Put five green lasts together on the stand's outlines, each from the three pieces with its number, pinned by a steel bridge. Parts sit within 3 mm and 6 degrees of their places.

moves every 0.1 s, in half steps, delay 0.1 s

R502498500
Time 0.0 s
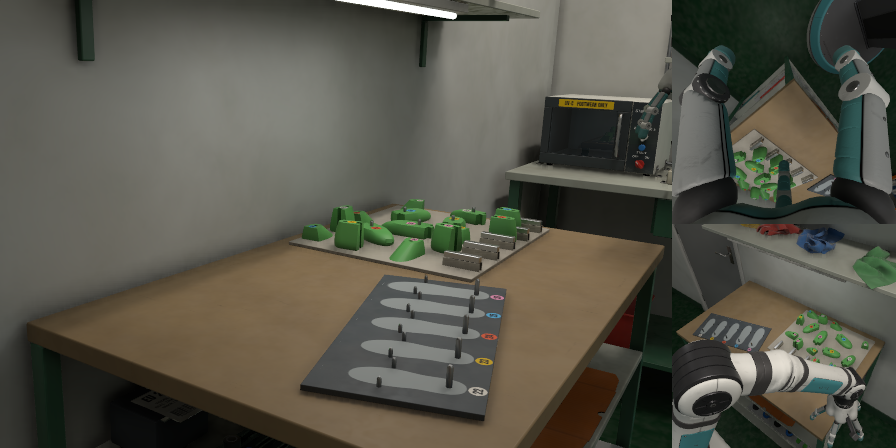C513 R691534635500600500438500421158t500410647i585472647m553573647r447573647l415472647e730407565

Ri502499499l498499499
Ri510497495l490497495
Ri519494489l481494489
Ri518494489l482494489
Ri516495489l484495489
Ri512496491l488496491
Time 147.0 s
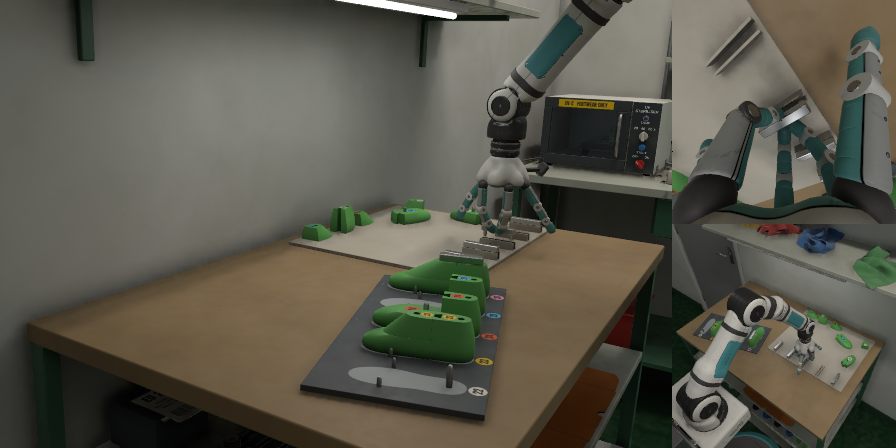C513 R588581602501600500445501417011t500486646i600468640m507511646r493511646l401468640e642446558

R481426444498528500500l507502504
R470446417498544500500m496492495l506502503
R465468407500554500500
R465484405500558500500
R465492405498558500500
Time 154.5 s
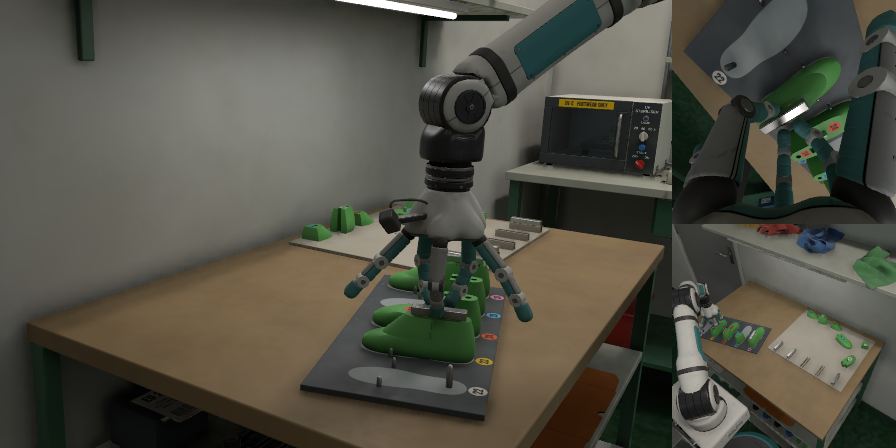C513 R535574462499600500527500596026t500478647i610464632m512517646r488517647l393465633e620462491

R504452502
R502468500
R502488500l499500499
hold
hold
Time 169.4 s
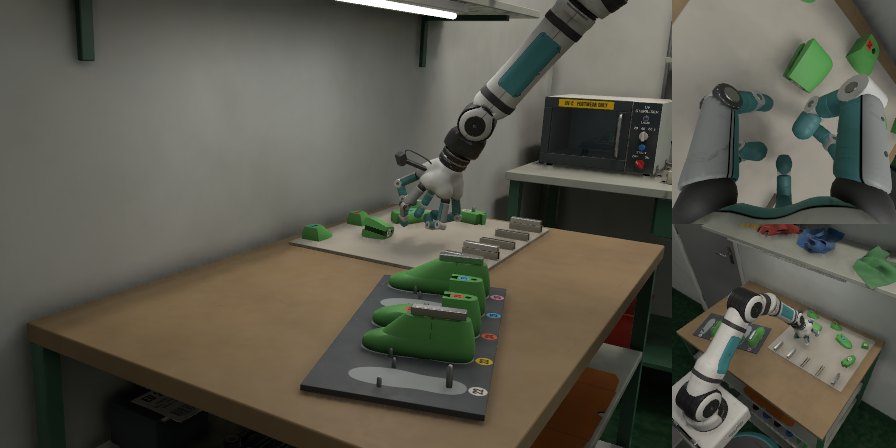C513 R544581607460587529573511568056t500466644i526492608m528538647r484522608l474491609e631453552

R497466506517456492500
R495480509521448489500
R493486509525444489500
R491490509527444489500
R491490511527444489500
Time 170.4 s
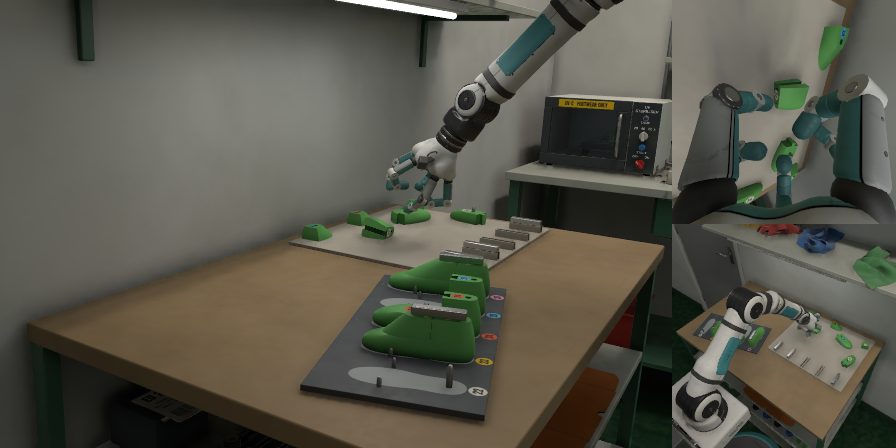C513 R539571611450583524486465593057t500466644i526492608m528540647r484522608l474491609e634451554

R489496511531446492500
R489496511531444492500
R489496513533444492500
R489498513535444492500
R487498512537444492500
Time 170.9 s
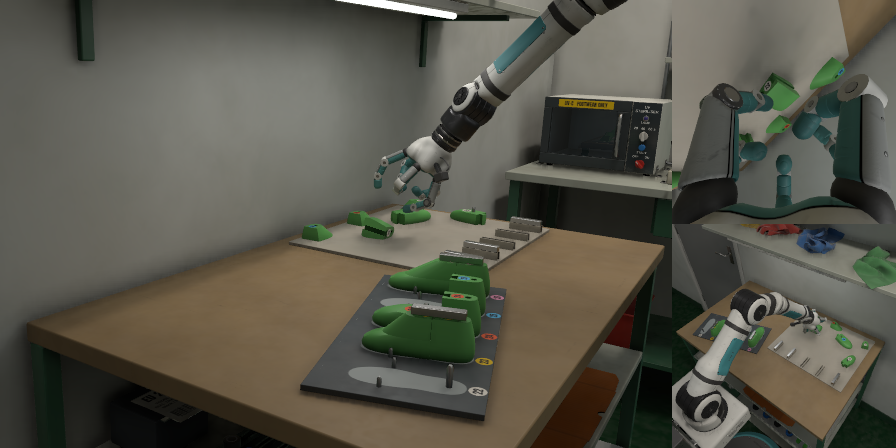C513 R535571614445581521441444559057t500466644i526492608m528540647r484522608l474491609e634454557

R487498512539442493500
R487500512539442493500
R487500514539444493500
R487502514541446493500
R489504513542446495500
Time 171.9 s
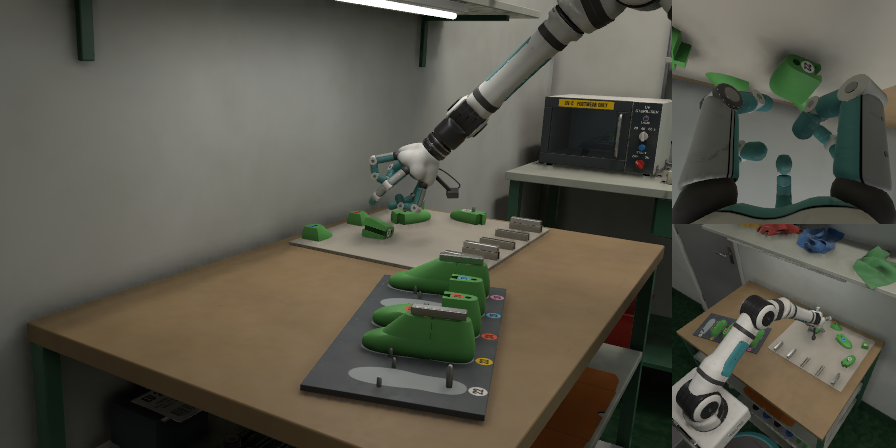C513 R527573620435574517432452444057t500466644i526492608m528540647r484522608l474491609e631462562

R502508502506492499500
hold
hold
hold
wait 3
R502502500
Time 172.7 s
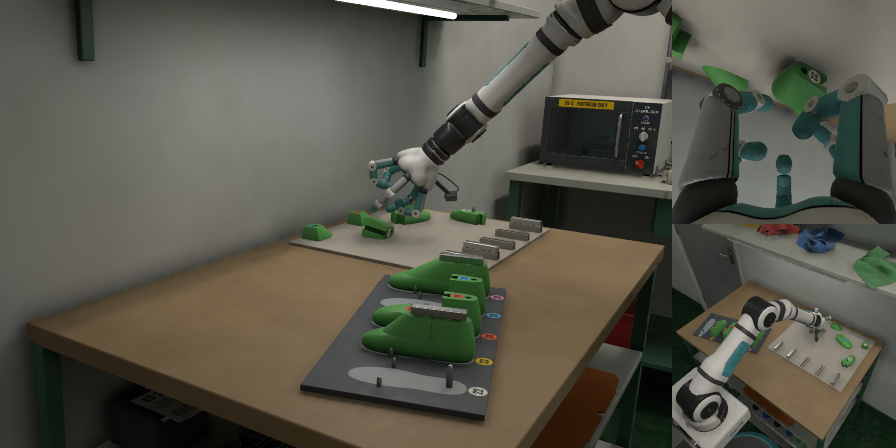C513 R527575621434573516436457436057t500466644i526492608m528540647r484522608l474491609e631464563

R502510502498498502500
R502520504495496505500
R504526504495496505500
R504528502
R502526500
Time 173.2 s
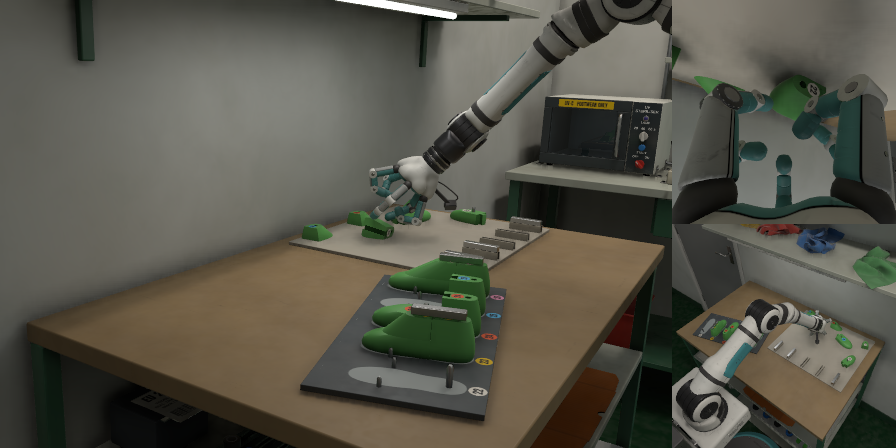C513 R527581621432572513439453436057t500466644i526492608m528540647r484522608l474491609e630467566

R504522498
R502514500
R502508498
R502506496
hold
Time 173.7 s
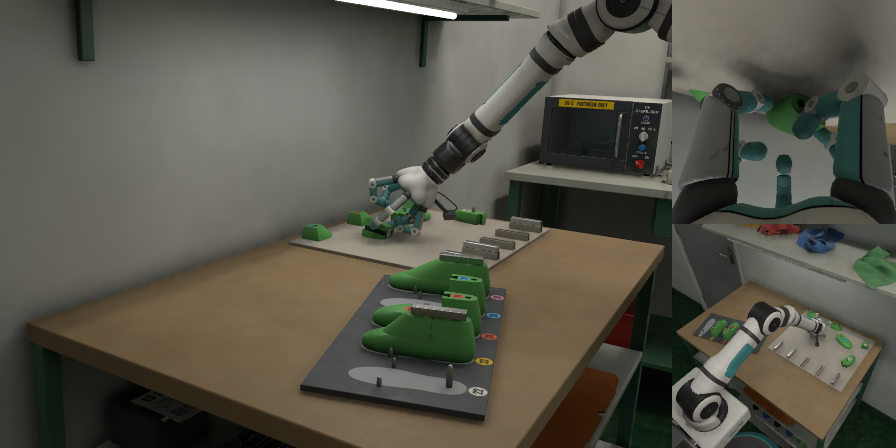C513 R527586621432572512439453436057t500466644i526492608m528540647r484522608l474491609e629471567

R502498498
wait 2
R502498500
hold
Rm498497500
Rm499498501
Rm499498501
Rm499498501
Rm498497501
hold
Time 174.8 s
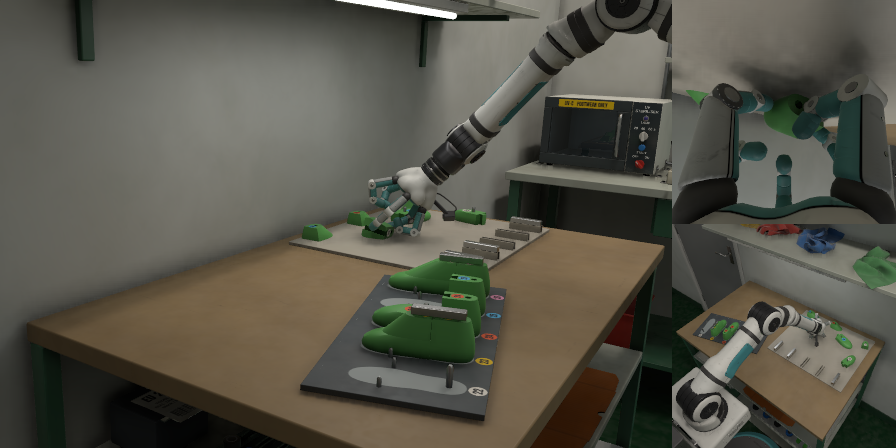C513 R526586620432572513439453436055t500466644i526492608m527537648r484522608l474491609e629471566

Rm498497500
Rm497496500
Rm497496500
Rm497496500
Rm497496500
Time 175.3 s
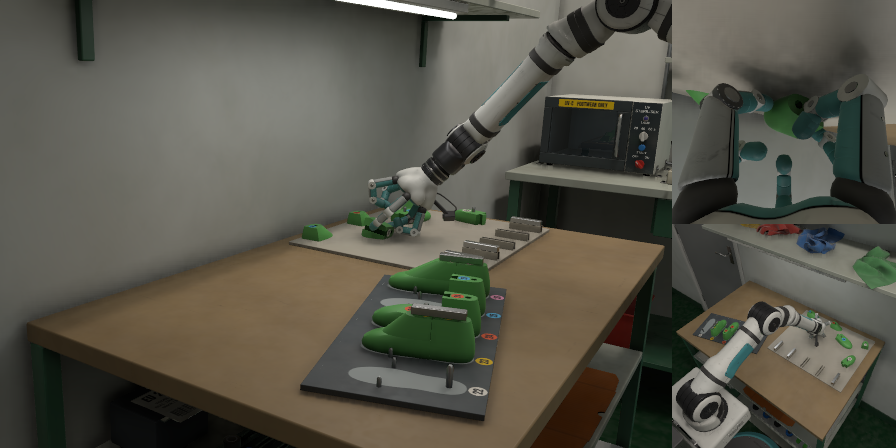C513 R526586620432572513439453436051t500466644i526492608m523532648r484522608l474491609e629471566

Rm497496499
Rm496495499
hold
hold
R502492500t500502499
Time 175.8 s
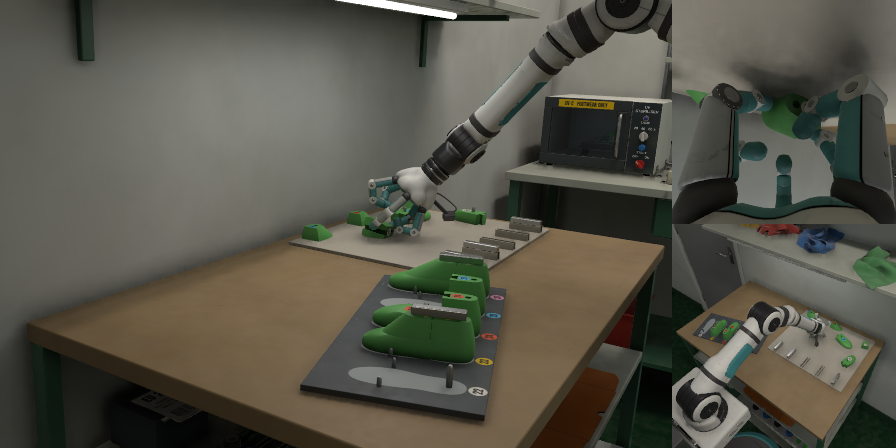C513 R526586620432572512439453436048t500466644i526492608m520529648r484522608l474491609e629471566

R502486500t500501499m499497499
R504478500
R504474500
R504476500t500503498
R502482500
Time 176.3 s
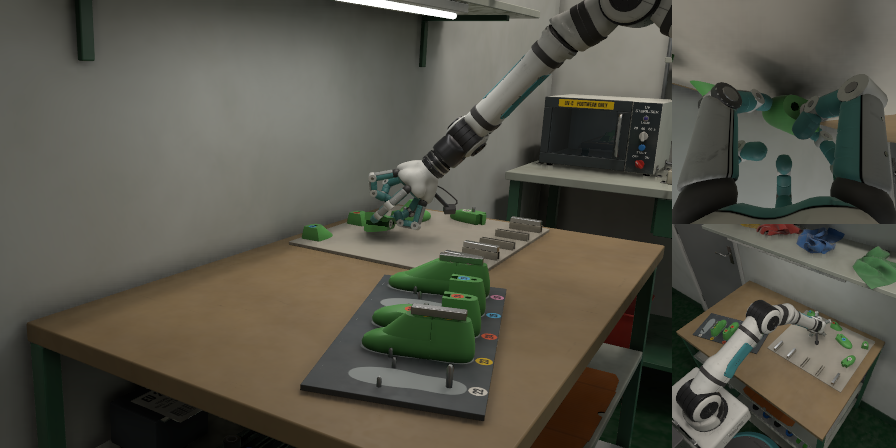C513 R527581621432572513439453436048t500465643i526492608m520528648r484522608l474491609e630469566

R502490500
hold
hold
R504496498496504498500
R508494497492508497500
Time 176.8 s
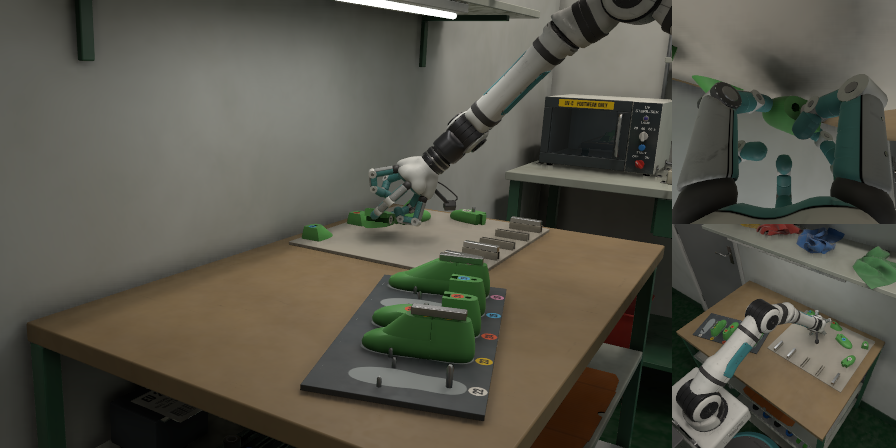C513 R527580620432572512438453437048t500466642i526492608m521529648r484522608l474491609e630467565

R511492495485514496500
R515494494477520495500
R517492492471524493500
R521492489467528490500
R523492487462532488500
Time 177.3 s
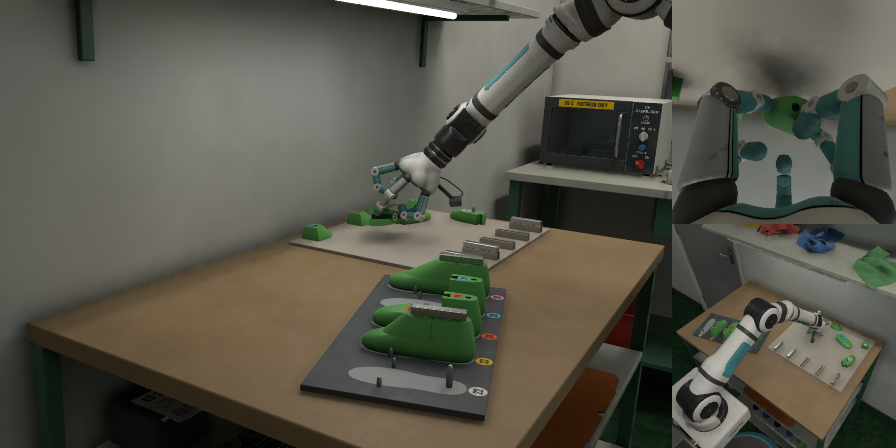C513 R530579619438578509426446459048t500466642i526492608m521529648r484522608l474491609e631465565

R525492487460534489500
R527492487456538487500
R529494487452542485500
R529498487450544486500
R531500486448544484500
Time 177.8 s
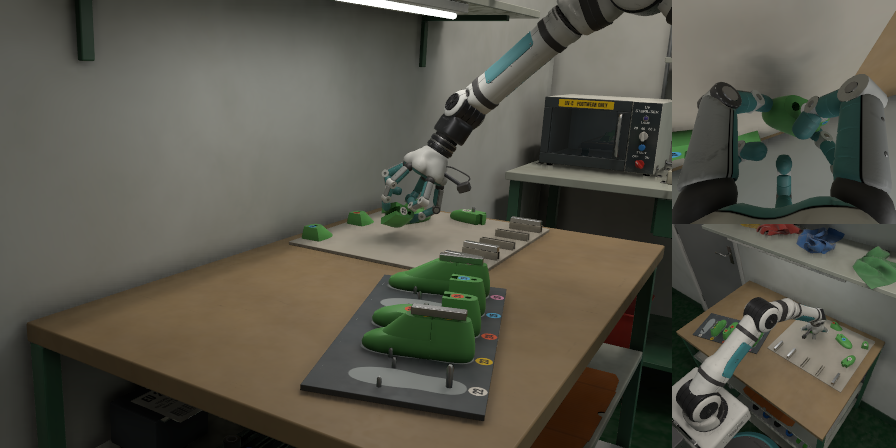C513 R537578615450586495414450510048t500466642i526492608m520529648r484522608l474491609e632463565

R531502486448544484500
R529504487450544486500
R528508485452540487500
R529510487454538487500
R525510489458536489500
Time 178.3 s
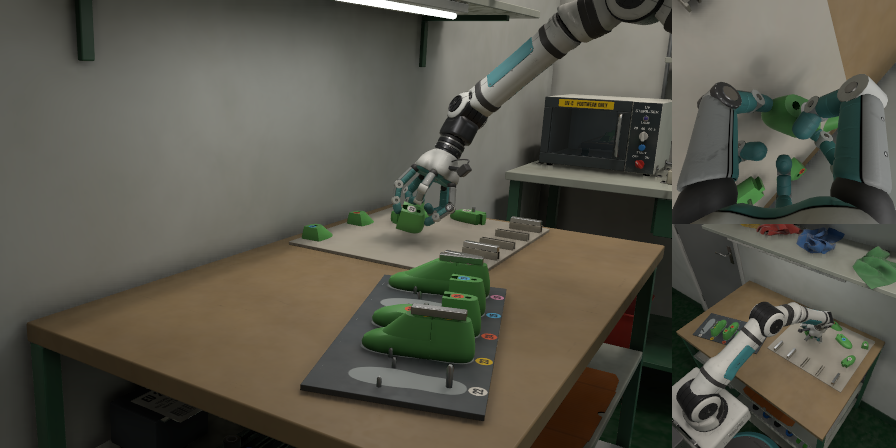C513 R545580610456586473424481562048t500466642i526492608m520529648r484522608l474491609e634467570

R523510489463532490500
R521508489467526492500
R517506492473522493500
R513504494481516494500
R510502497487510495500
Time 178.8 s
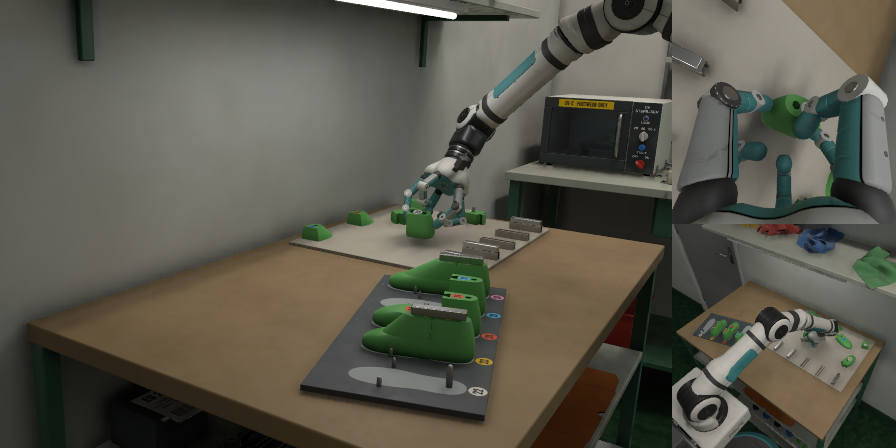C513 R550582607454579459443510582048t500466642i526492608m520529648r484522608l474491609e636471574

R506500497494506499500
hold
hold
R502498500498500502500
R502500500496500502500
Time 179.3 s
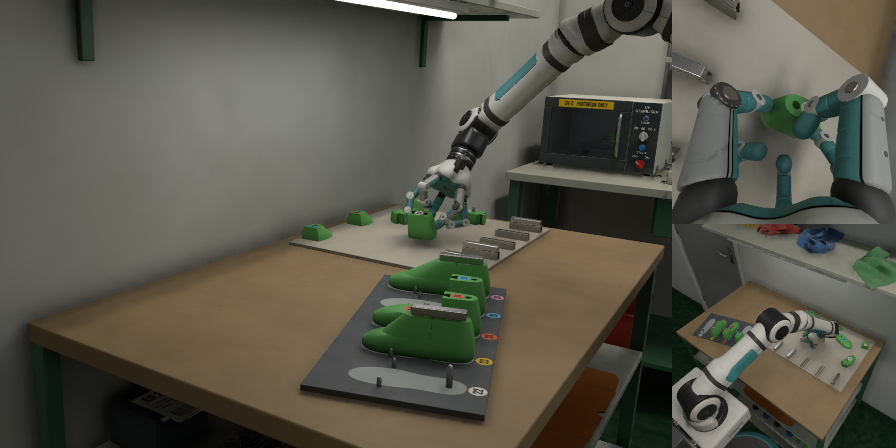C513 R551583607454578457447514583048t500466642i526492608m520529648r484522608l474491609e636472575

R502504500493500505500
R502508502491500507500
R504510502491500509500
R502508500491500509500
R502506498493500505500
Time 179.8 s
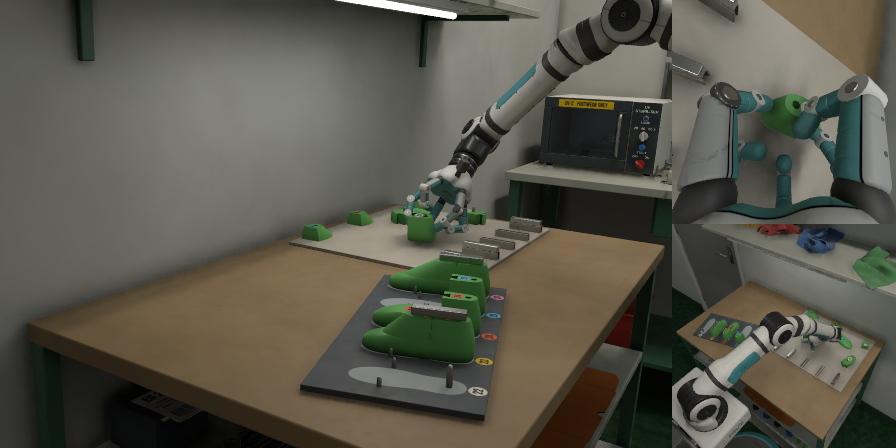C513 R551585607449572452446517582048t500466642i526492608m520529648r484522608l474491609e636476578

R502506498
R502504498
R502502500
R502500500
hold
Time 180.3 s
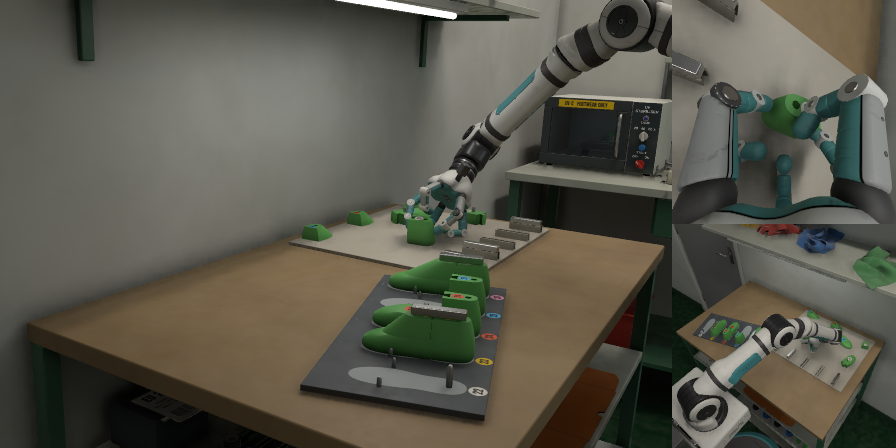C513 R550587607449570450446519582048t500466642i526492608m520529648r484522608l474491609e636479579

hold
Rt500492502m502502499
hold
Rt500492501
Rt500494500m503503500
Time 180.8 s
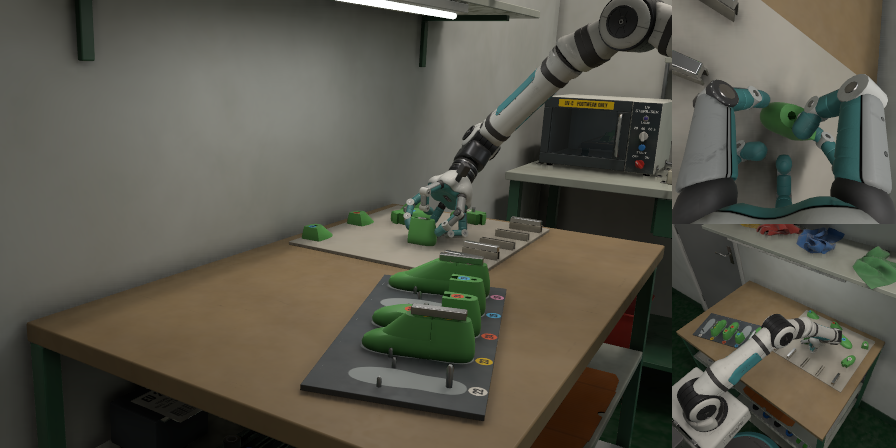C513 R550587607449570450446518582053t500460644i526492608m521530647r484522608l474491609e636479579

Rt500497500m503503500
Rm503503500
Rm502503500
Rm502503500
Rm502503500
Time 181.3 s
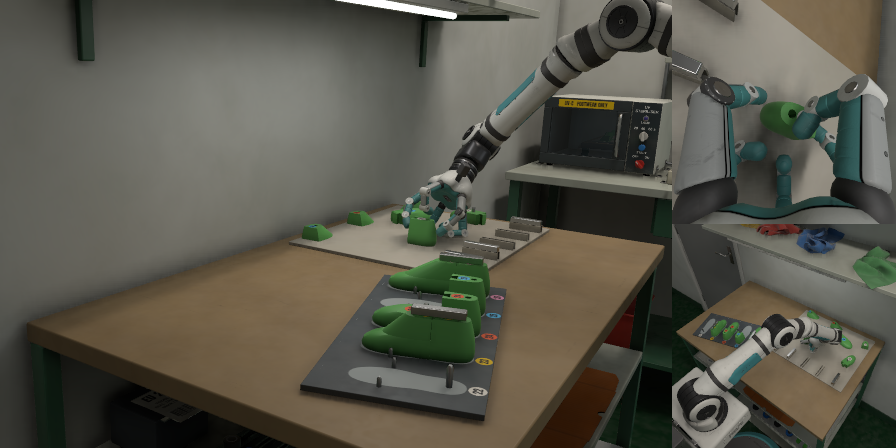C513 R550587607449570450446518582060t500456644i526492608m525534647r484522608l474491609e636479579

Rm502503500
hold
hold
R502482500t500497502
R502466500
R502456498501508490500
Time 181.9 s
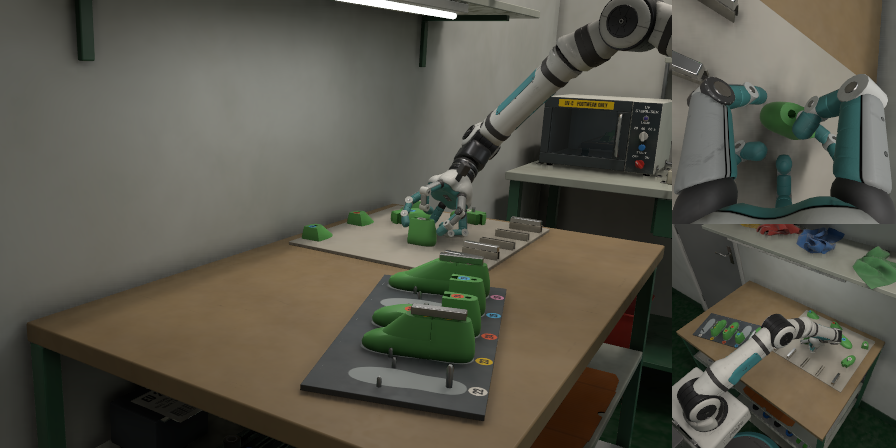C513 R550585607449570450446518582063t500455644i526492608m527537647r484522608l474491609e637478579

R502454498500516480500
R500464498500524470500
R500478496501532460500
R498484496503536457500
R500484496505538459500
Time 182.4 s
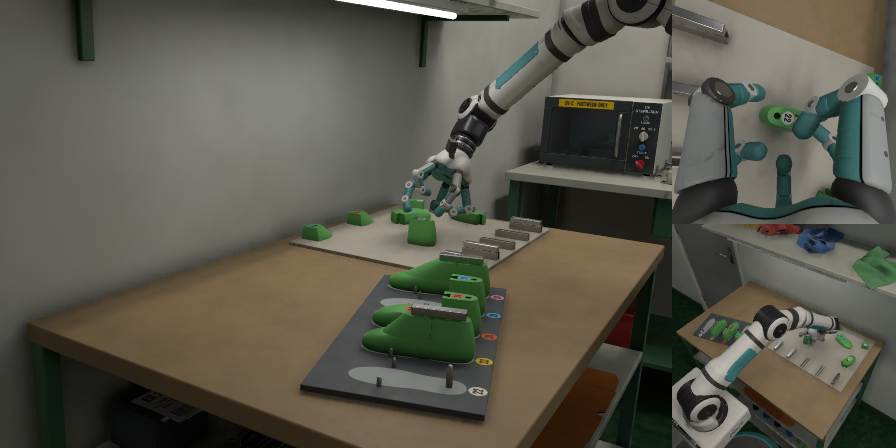C513 R550576607457581459467528590064t500453646i526492608m527537647r484522608l474491609e637467573

R500484498507540461500
R500484498508542463500
R498484496510544467500
R498486496512544468500
R498484496514544468500
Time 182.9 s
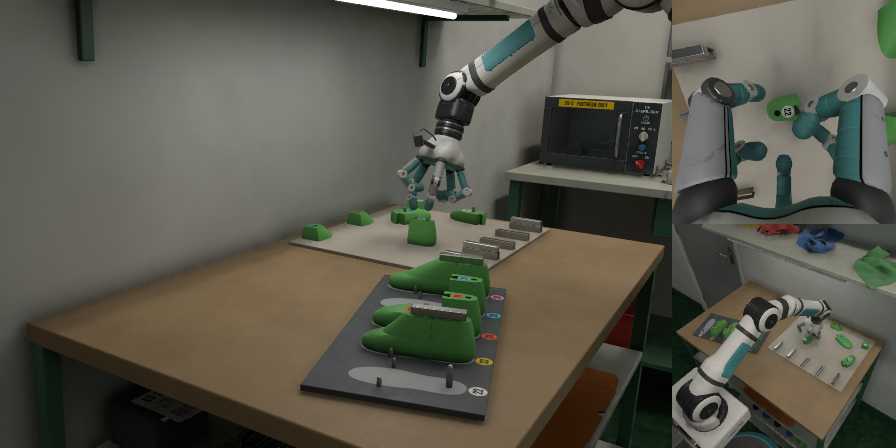C513 R550573607477595478514525596064t500453646i526492608m527537647r484522608l474491609e633462565

R496486496515542470500
R493490495515538476500
R495496495514532482500
R496498496511522489500
R498500498507512493500
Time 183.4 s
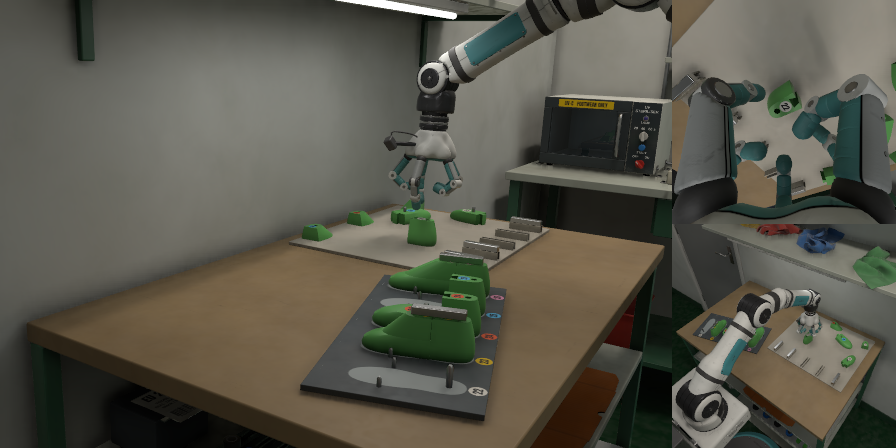C513 R549571606497600497552504585064t500453646i526492608m527537647r484522608l474491609e628463558

R500500498504506498500
R502498500500502500500
hold
hold
Ri500500501m501501500l500500501
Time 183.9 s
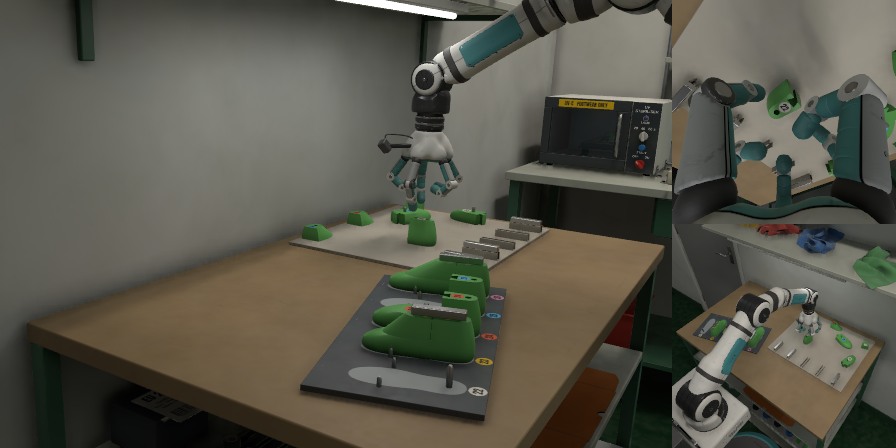C513 R548571606500600500557500582064t500453646i526492608m527537647r484522608l474491609e627464557

Rt500494502i506498513m504506501r498503511l494498513
Rt500480504i531490533m512517503r488516531l468490533
Rt500469503i565479531m519525502r473537538l435479530
Rt500466499i575475509m519525499r467545526l426476509
Rt500478497i557481489m515520497r477532509l444482489
Rt500488497i528491485m508512497r488517499l472491485
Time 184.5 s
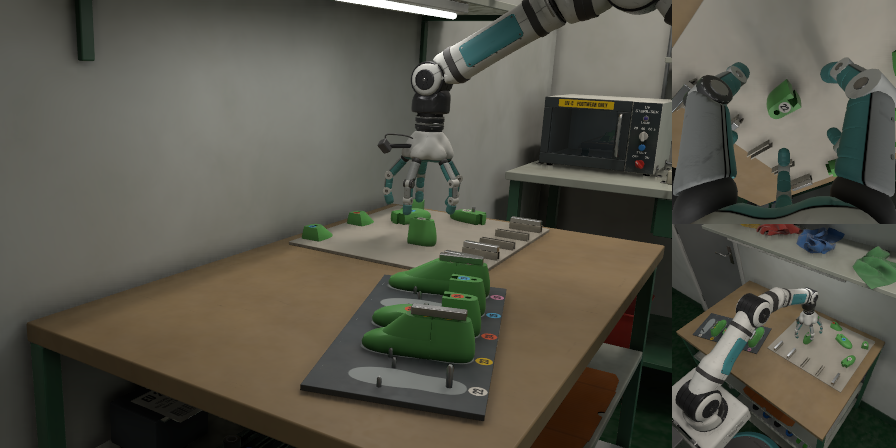C513 R548571606500600500557500582132t500422650i584473644m545561650r460555648l416472644e627464557

Rt500495498i510497492r495507498
Ri504499496l495499496
Rt500500499
R502500500t500506500m499499500r501499500
R502508500t500509501m497496500r503496500
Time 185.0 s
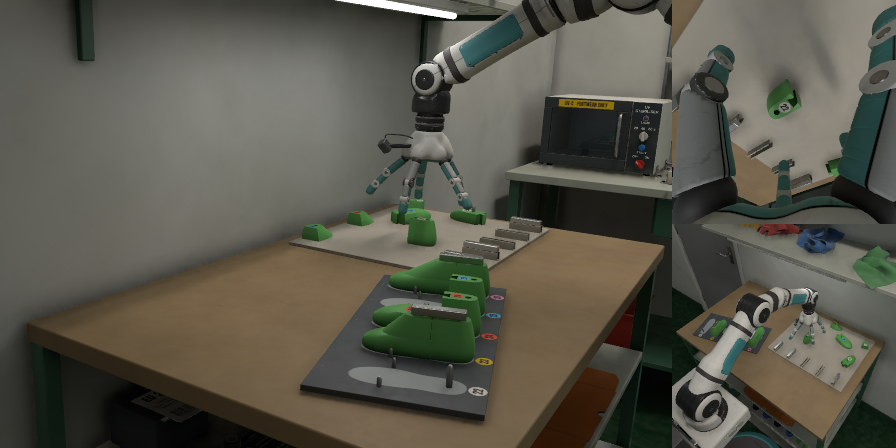C513 R548571606500600500557500582158t500410646i612464629m553573647r447573647l387463629e627464557

R504514500t500511501m495493500r505493500
R504516500t500510500m494492500r506492500
R502514502t500508499m494492499r506492499
Rt500505499m494492499r506492499
R504500500t500504500m494492500r506492500
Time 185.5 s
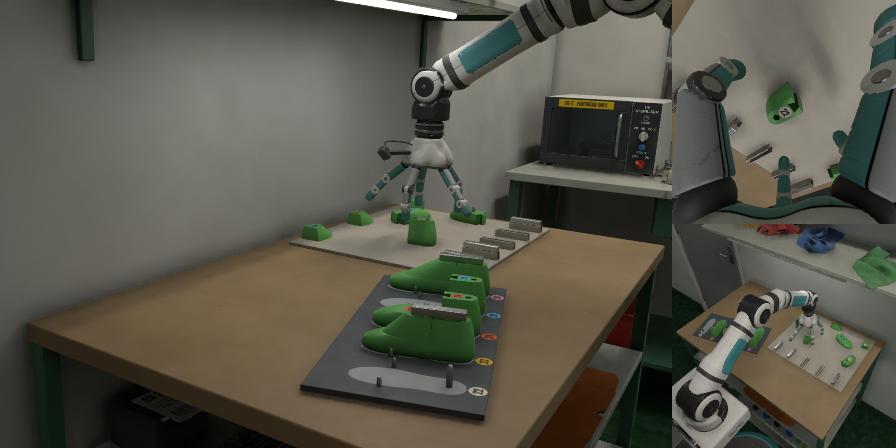C513 R548575606500600500557500582137t500425647i612464629m545563647r454563647l387463629e626465558

Rt500505500m494492500r506491500
Rt500506500m494491500r507491500
Rt500507500m494491500r507491500
Rt500508500m494491500r507491500
Rt500508500m493491500r507491500
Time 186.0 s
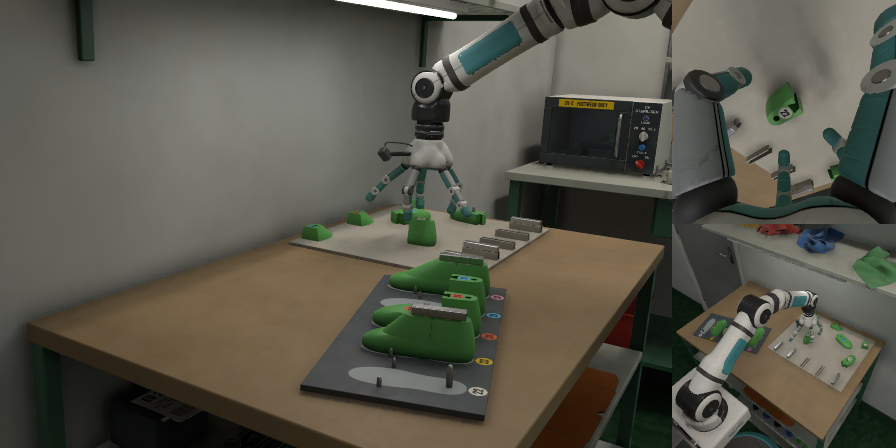C513 R548575606500600500557500582111t500433647i612464629m536550647r464550647l387464629e626465558

Rt500508500m493490500r507490500
Rt500508500m493490500r507490500
Rt500508500m494491500r506492500
Rt500509500m497496500r503496500
Rt500510500m498497500r502497500
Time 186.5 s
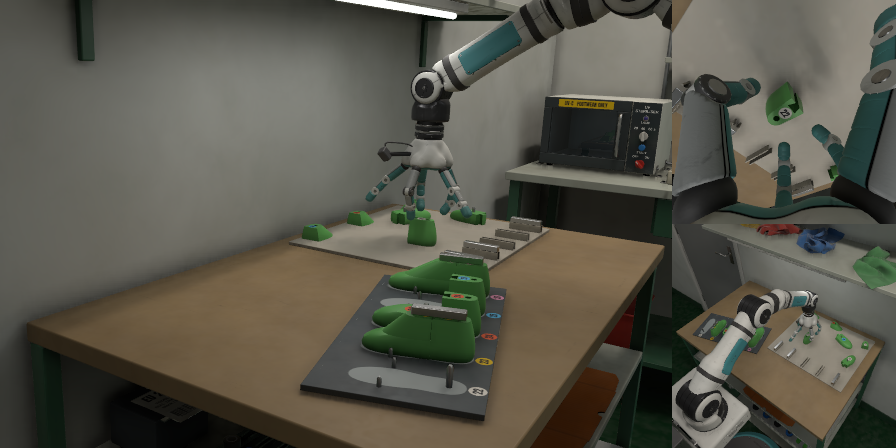C513 R548575606500600500557500582080t500446647i612464629m527536647r474536647l387464629e626465558

Rt500510500
Rt500507498i500500501m494492498r505493498l502500501
Rt500501500m499499500r500499500l501500500
Rt500502500m499498500r501498500
R502498502t500503501i499500500m498498501r502497501
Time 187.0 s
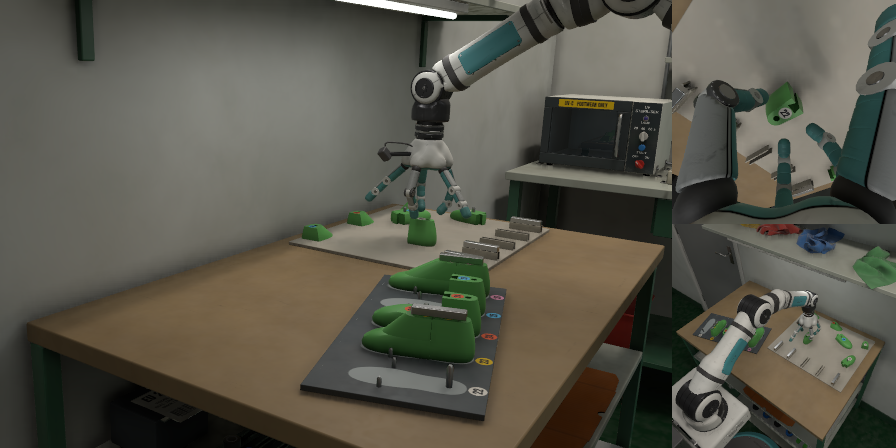C513 R548575606500600500557500582062t500458646i613463629m522530646r478530646l389464630e626465558

Rm497496500
R502500502t500504500m497496500r503496500l499500500
R502500500t500505500m497496500r503496500
R502502500t500505500m497496500r503496500
Rt500505500m497496500r503496500
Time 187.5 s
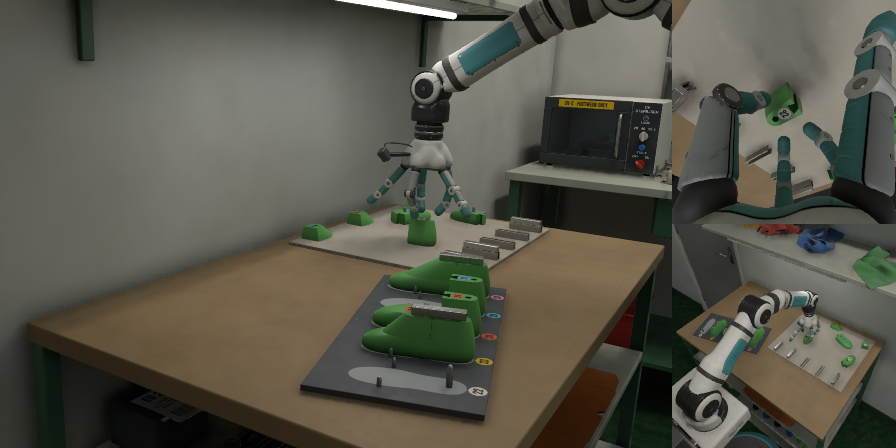C513 R548575606500600500557500582053t500463646i609465633m520527647r480527647l386463628e626466558

R504502500t500505500m497496500r503496500
R504502500t500505500m497496500r503496500
R502502500t500505500m497496500r503496500
R502502502t500505500m497496500r503496500
R502502502t500505500m497496500r503496500
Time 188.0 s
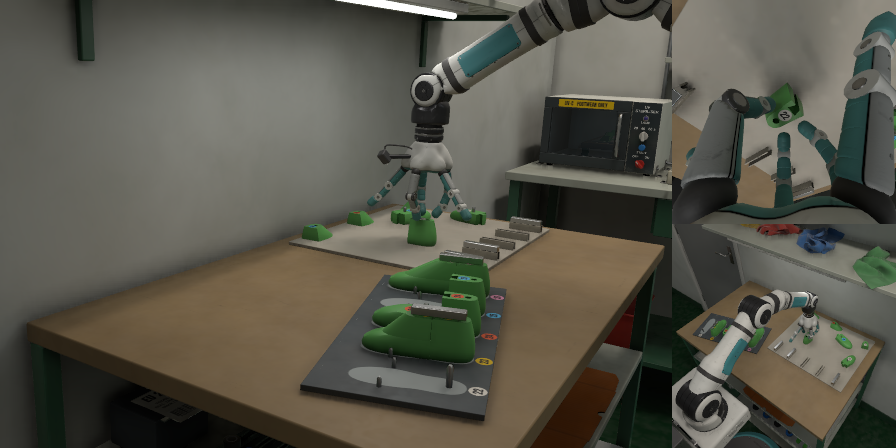C513 R548576606500600500557500582038t500471646i609465633m515521647r485521647l387464629e626466558

R502502500t500505500m497495500r503496500
R502504500t500505500m497495500r503495500
R504504500t500505500m496495500r503495500
R504504500t500505500m499499499r504495499
R502506500t500505500m500500499r504495499
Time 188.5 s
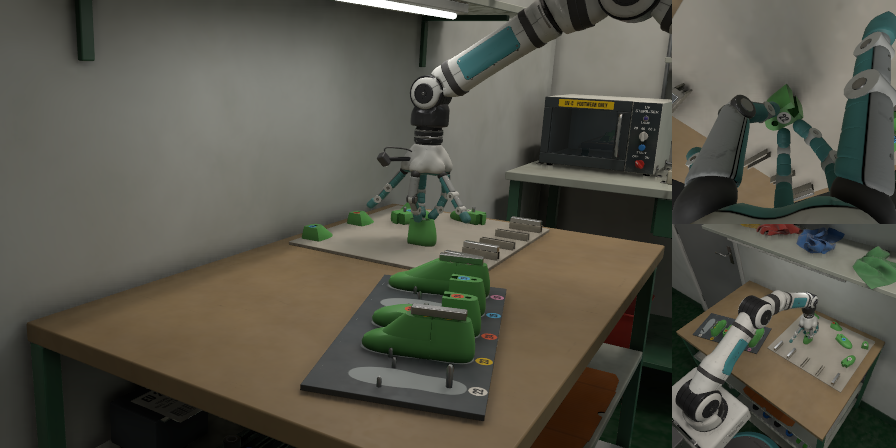C513 R548578606500600500557500582024t500479647i609465633m512516648r489515647l387464629e625467558

R502508500t500505497i503499497m496494496r503496497l501500501
R502510500i501500499m496493497r503495497l504501503
R502512500i499500501m496492497l505501505
R504512500i499500501m498493498l505501504
R504514498i499500500l506502505
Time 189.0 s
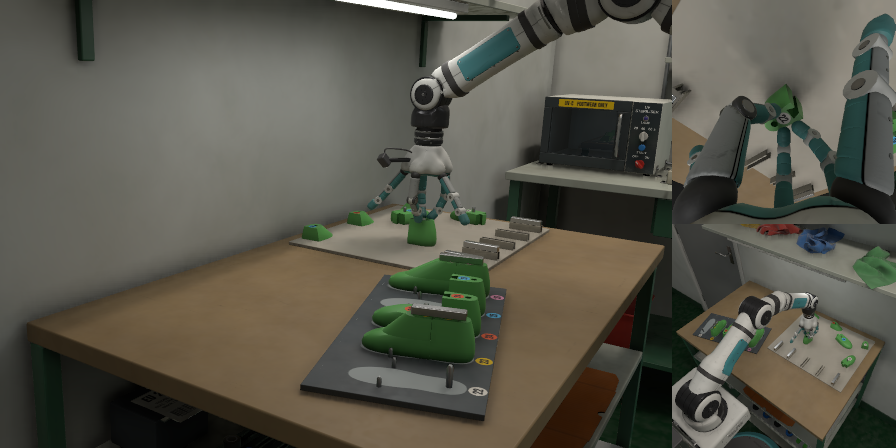C513 R548578606500600500557500582021t500480646i607465635m510516647r490514647l391464632e625468559

R502516498
R502518498i499500501m499493498l505502504
R504520498i495502503m500493498
R504520498m498493497
R504520498t500505498i499501500r503495497
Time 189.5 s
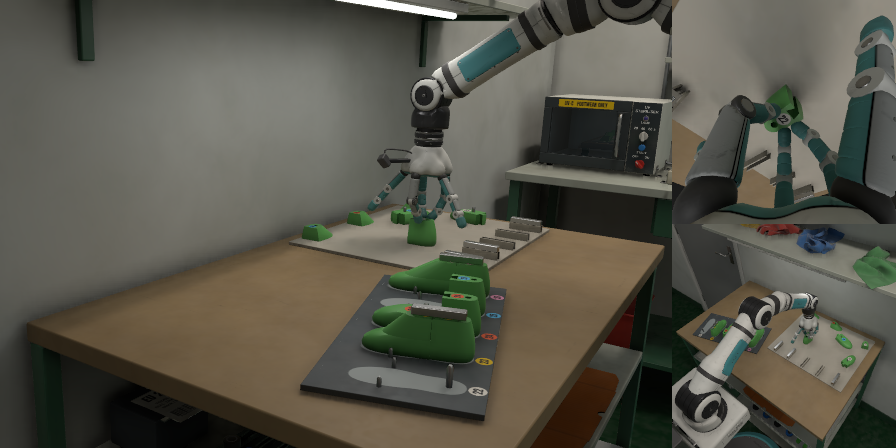C513 R548579606499600500557500582021t500480645i606465635m509516647r491514647l397467638e625468559

R504522498t500506498i503499497m497492496r503494497l502501501
Rt500507497i505498497m497491496r503493496l503501502
R504522500t500508497i503499498r504492496l505501503
Ri501500499m497490496l506502504
R504520498
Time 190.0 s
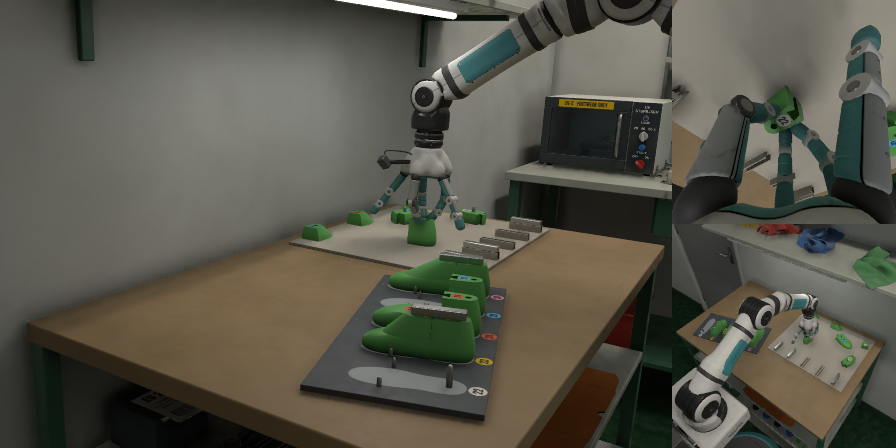C513 R548579606499600500557500582021t500479646i602467639m507517647r492515646l401468640e625468559

Ri498501501l504502502
Ri496501502
Ri495501503l502501501
Ri494502503l504501502
hold
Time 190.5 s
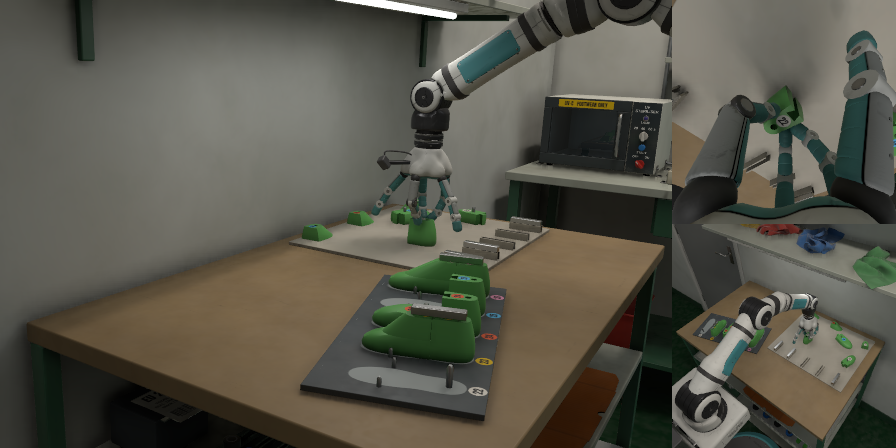C513 R548579606499600500557500582021t500479646i597469642m507517647r492515646l407470643e625469559

Ri496501502
Ri496501502
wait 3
Rt500505498m499494498r502495498
Rt500501500i501500500m500499500r500499500
Rt500499500m500501500r500501500
